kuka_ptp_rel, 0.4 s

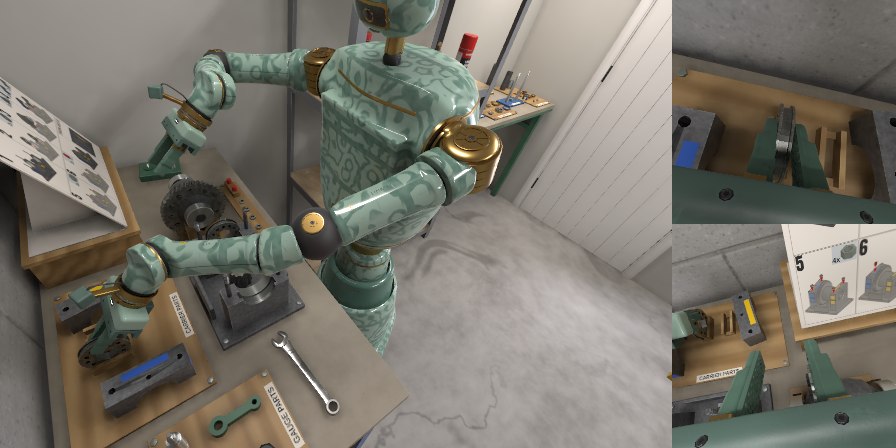R joints 84 52 -74 128 75 -104 -75, 526 -201 1072, 72 1 -69, 1 -100 0, 40. L joints 76 -5 -79 30 51 -54 -115, 739 48 884, 67 0 -74, 0 -100 0, 15. Torso joints 334. Base. Camera 589 499 1501, -48 -55 -68, -81 57 11

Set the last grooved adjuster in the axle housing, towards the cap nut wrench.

R: PTP_REL {A1 0.01, A2 0.00, A3 -0.02, A4 0.07, A5 0.01, A6 -0.07, A7 0.09}
L: PTP_REL {A1 2.58, A2 10.53, A3 3.71, A4 26.25, A5 3.91, A6 -20.55, A7 12.18}
L: GRIP(0.0)
